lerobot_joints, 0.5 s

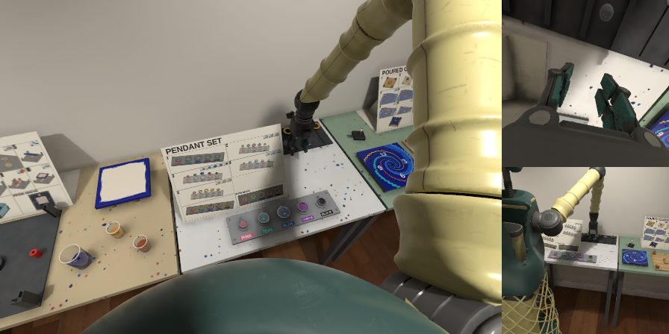R joints 122 25 3 98 -37 -28 13, 728 -403 921, -2 -1 -100, 1 -100 1, 50. Torso joints 797. Base. Head -16 51. Camera 123 -22 1640, 60 -17 -78, -28 -96 0
{"j1.pos": 122.4, "j2.pos": 24.6, "j3.pos": 3.0, "j4.pos": 98.1, "j5.pos": -36.5, "j6.pos": -27.8, "j7.pos": 13.3, "grip.pos": 44, "t1.pos": 797.3, "forward.pos": 0.0, "left.pos": 0.0, "turn_left.pos": 0.0, "pan.pos": -16.1, "tilt.pos": 51.1}

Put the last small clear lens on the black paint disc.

{"j1.pos": 111.8, "j2.pos": 24.2, "j3.pos": 10.2, "j4.pos": 79.4, "j5.pos": -32.8, "j6.pos": -36.3, "j7.pos": 8.1, "grip.pos": 44, "t1.pos": 797.2, "forward.pos": 0.0, "left.pos": 0.0, "turn_left.pos": 0.0, "pan.pos": -16.2, "tilt.pos": 51.1}
